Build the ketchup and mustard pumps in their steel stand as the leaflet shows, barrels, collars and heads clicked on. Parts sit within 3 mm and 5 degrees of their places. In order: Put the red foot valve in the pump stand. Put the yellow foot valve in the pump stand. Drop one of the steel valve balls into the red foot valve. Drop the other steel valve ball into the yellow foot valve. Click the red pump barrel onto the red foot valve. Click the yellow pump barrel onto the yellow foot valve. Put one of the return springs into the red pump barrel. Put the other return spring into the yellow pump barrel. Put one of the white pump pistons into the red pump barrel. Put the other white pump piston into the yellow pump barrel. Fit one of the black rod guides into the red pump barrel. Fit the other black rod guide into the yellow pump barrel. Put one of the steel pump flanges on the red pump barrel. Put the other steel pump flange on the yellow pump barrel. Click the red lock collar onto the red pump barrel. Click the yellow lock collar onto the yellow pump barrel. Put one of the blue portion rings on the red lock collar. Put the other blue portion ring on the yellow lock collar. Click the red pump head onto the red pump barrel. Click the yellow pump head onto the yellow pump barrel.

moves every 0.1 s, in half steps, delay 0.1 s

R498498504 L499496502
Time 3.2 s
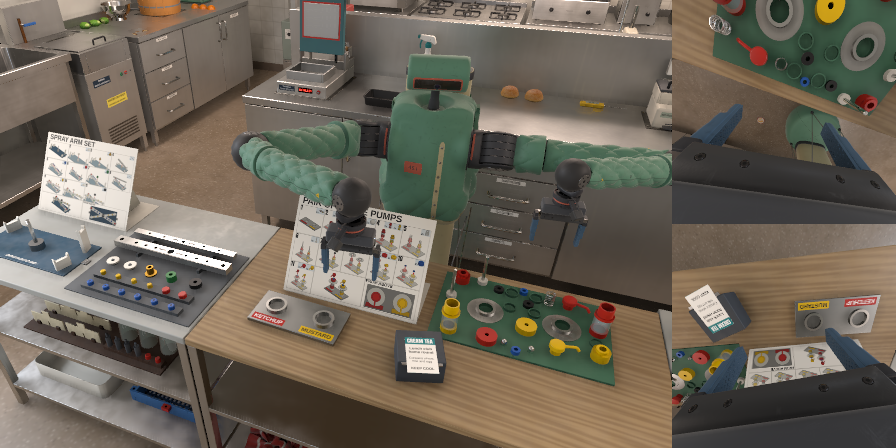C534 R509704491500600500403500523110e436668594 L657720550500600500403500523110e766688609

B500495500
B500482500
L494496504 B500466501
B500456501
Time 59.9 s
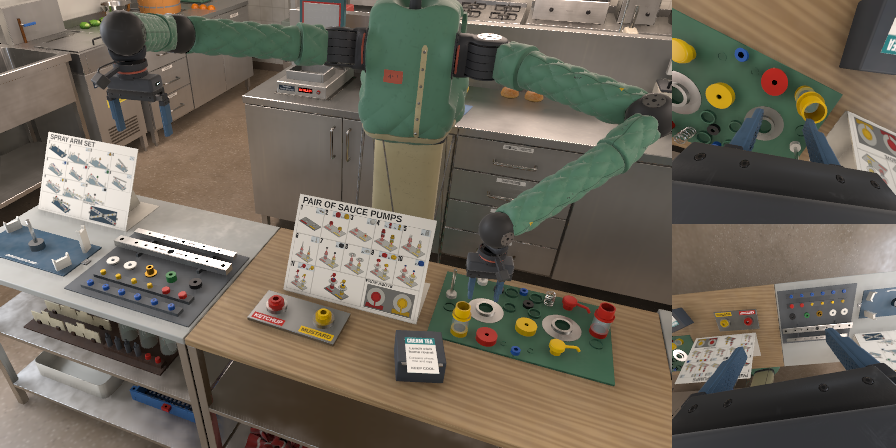C534 R390624520500600500403500523110e380595645 L601735505500600500401500516056e700626559

L613494498
L615496499501502498500
L615496499501502498500
L615496499500502500500e549498550
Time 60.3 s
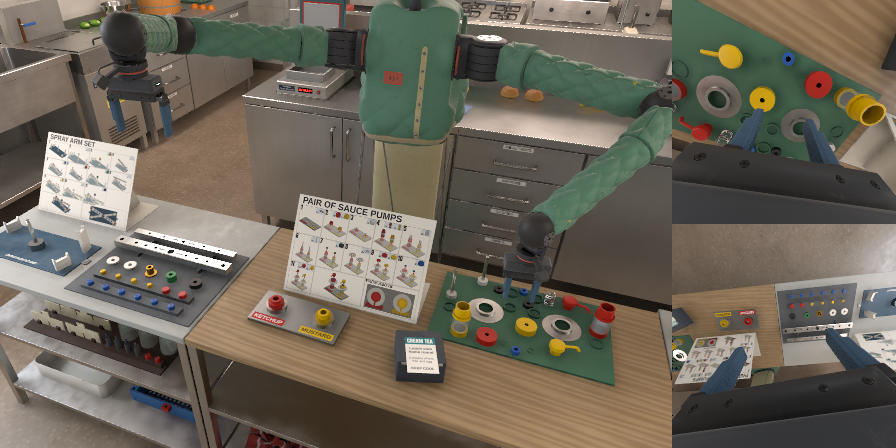C534 R390624520500600500403500523110e380596644 L624734504500600500402500518056e715625571

L615496499500504500500e543498548
L612494500e540498546
L612496500500502500500e536500545
L612496500500502500500
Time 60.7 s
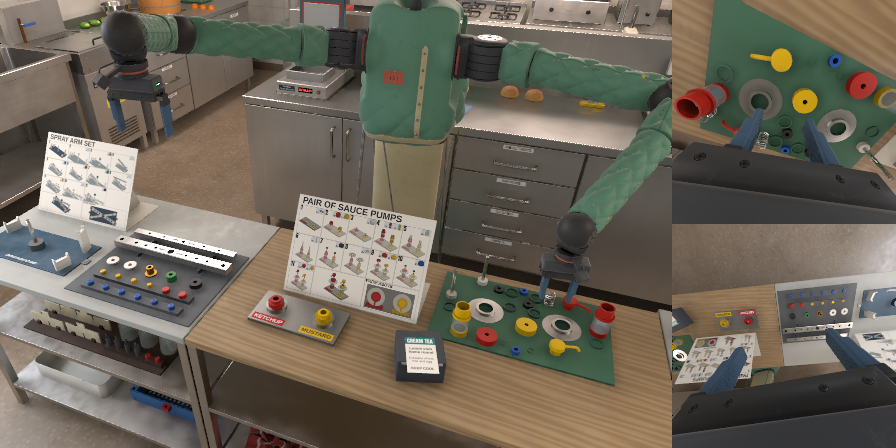C534 R391624520500600500403500523110e380596644 L649734504500600500402500520056e727624585

L610494499498504499500
L610496499
L606500500501502498500
L588504501501502498500e510502517
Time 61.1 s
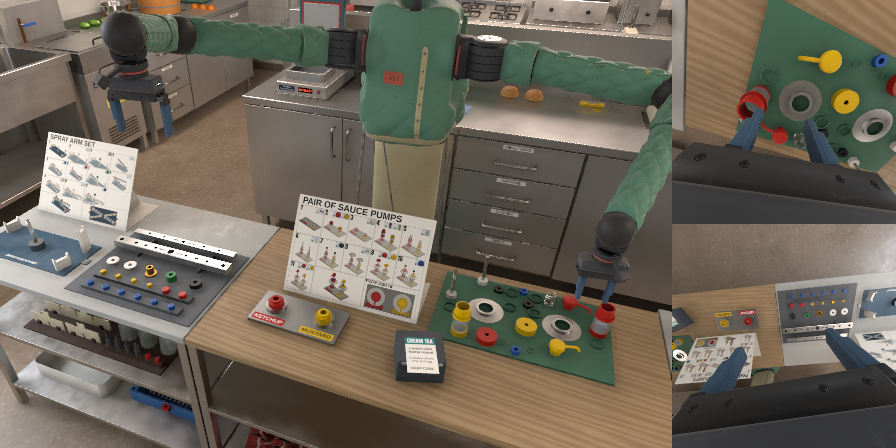C534 R391624520500600500403500523110e380596644 L672734503500600499403500522056e737624598

L562510501e504496506
L532510500
L513506501
hold
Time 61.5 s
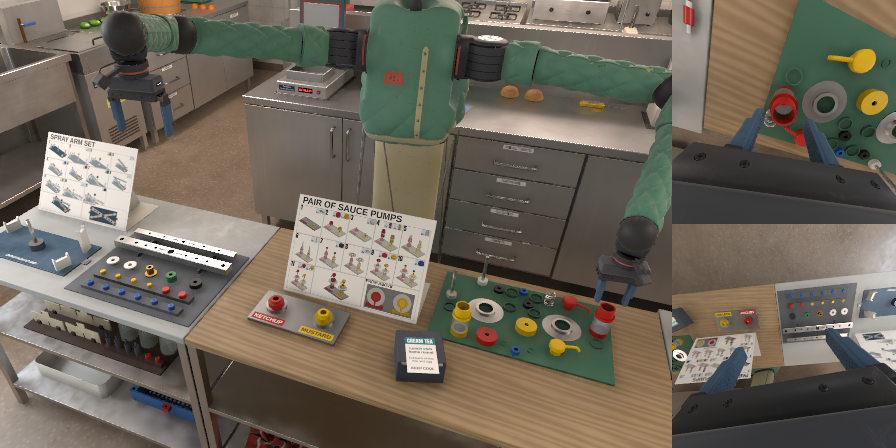C534 R391624520500600500403500523110e381597644 L683737503500600500403500523056e739624602

hold
hold
hold
hold
L495496502
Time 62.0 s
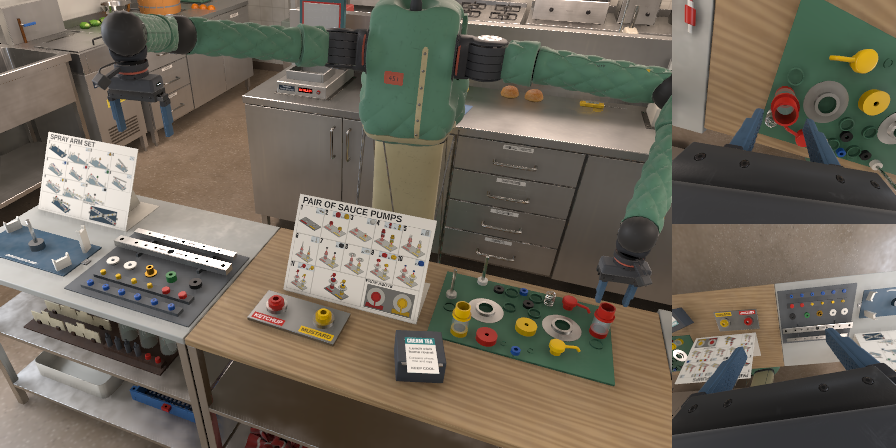C534 R391624520500600500403500523110e381596644 L683737503500600500403500523056e740624603

hold
hold
hold
L498508504
